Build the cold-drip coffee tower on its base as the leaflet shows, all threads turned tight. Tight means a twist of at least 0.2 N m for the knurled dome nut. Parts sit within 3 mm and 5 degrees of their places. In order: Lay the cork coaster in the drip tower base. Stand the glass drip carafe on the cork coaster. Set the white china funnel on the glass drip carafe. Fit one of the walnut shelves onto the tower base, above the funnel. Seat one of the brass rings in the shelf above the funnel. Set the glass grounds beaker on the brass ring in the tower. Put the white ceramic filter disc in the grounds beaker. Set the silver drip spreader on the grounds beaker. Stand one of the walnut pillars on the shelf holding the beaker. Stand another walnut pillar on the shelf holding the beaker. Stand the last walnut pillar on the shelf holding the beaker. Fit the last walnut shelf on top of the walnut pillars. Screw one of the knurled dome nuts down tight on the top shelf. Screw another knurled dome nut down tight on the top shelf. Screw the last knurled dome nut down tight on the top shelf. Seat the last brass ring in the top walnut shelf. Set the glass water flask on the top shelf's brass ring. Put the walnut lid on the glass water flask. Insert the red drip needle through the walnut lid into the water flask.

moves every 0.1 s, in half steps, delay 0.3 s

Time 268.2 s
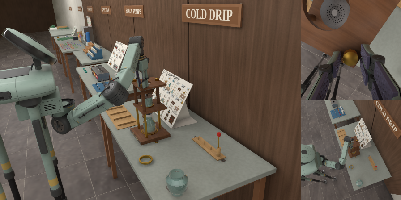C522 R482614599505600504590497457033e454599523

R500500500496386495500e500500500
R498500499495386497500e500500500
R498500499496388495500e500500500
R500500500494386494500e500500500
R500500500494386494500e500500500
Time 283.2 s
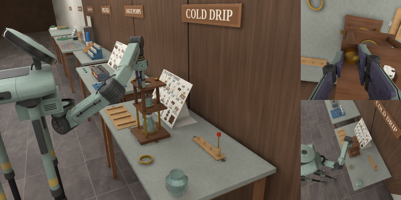C522 R482614599505600503467498595023e449592521

R500500500507614504500e500504496
R500500500507618504500e498500495
R500500500507616504500e500502496
R500500500507618504500e500502496
R500500500507618504500e497498496
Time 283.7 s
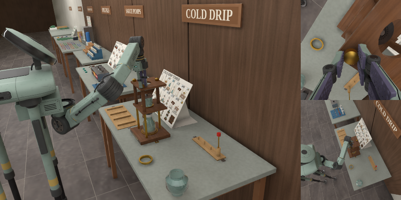C522 R482614599504600503565495576023e448592521

R500498500505614503500e501502498
R500498500504614505500e500500500
R502498501506614506500e499498502
R503498499507618504500e498500499
R503500499505614503490e497498498
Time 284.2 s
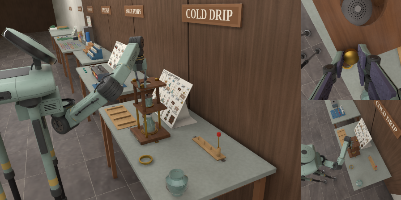C522 R482614599505600504598496481023e448592521

R503500499504618505500e500500500
R501500498506616506500e500498500
R501500498506616506500e501500498
R501500498507618504500e501502498
R501500498506618506500e503504499
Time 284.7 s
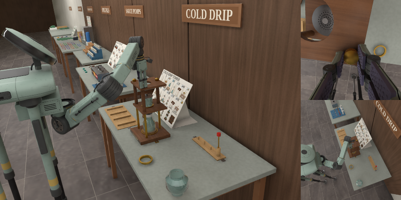C522 R481614599505600503533502406023e448591521

R501500498506616506500e504506500
R501500498506618506500e504506500
R501500498505616503500e497500496
R501500498505616503500
R501500498505616503500e487484495
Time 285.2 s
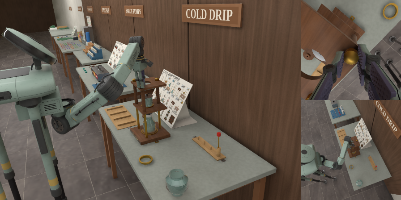C522 R482614599504600504434505425023e449592521

R501500498504608505500e495496497
R501500498504578505500e501502498
R501500498503540502500
R499500497502516501500
hold
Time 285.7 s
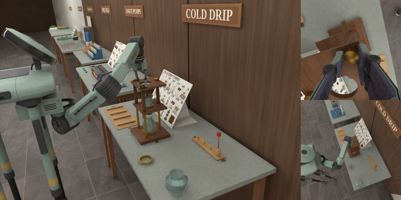C522 R482614599504600504400504508023e447589521

hold
R501498498500500500510
R501498498498494499500
R500500500497456498500e516518504
R499502502495412497500
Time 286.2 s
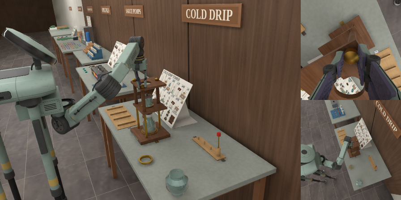C522 R482614599505600504401504516024e446589520

R499502502495390497500
R500500500496388495500
R500500500496388495500
R500500500494386494500e514520508
R500500500494388494500e504506505
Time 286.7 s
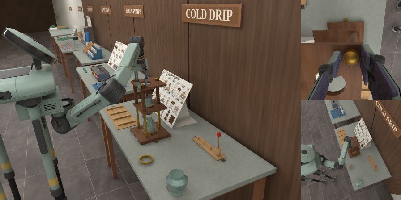C522 R482614599504600504415506447033e452596522

R498500499494388494500e500500500
R500500500496388495500e500500500
R500500500496386495500e500500500
R500500500496386495500e500500500
R500500500494386494500e500498500
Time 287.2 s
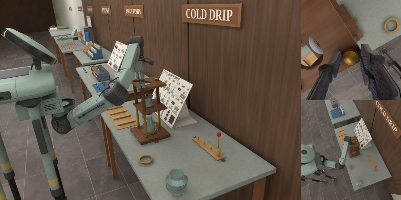C522 R482614599505600504501504400033e454599523

R500500500494388494500e500500500
R500500500496390495500e500500500
R500500500496388495500e500500500
R500500500496386495500e500500500
R500500500496388495500e500500500
